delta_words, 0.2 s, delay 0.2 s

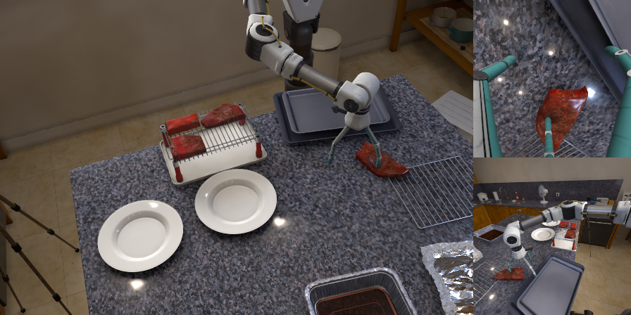R 313 1245 1162, -5 100 -1, 89 4 45, 175, tips 0 -85 200, 99 52 190, -96 43 193. Base. Camera 1258, -5 73 68, 100 7 0

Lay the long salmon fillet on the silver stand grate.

R left 4 down 10 away 1 tipaway 3 tipleft 3 close 14t500500500i477491509m521500508 B500500500
